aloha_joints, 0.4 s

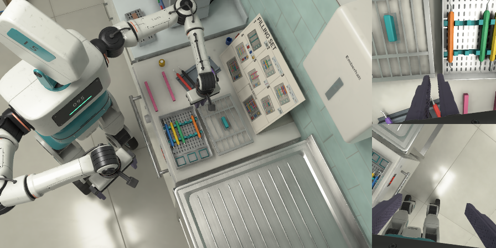R joints 128 24 -99 87 -56 98 -117, 431 -92 345, 0 0 -100, 0 -100 0, 128. L joints 77 77 -84 112 86 -91 14, 371 393 72, -9 4 -99, -35 -94 0, 15. Torso joints 398. Base. Camera 746 -164 1576, -22 28 -93, 73 68 3
[1.348, 1.341, -1.459, 1.950, 1.509, -1.590, 0.249, 0.12, 2.233, 0.414, -1.734, 1.522, -0.973, 1.714, -2.041, 1.00, 0.398, 0.000, 0.000, 0.000]

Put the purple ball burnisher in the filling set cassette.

[1.312, 1.678, -1.468, 1.954, 1.539, -1.472, 0.030, 0.12, 2.234, 0.413, -1.734, 1.519, -0.973, 1.716, -2.041, 1.00, 0.397, 0.000, 0.000, 0.000]
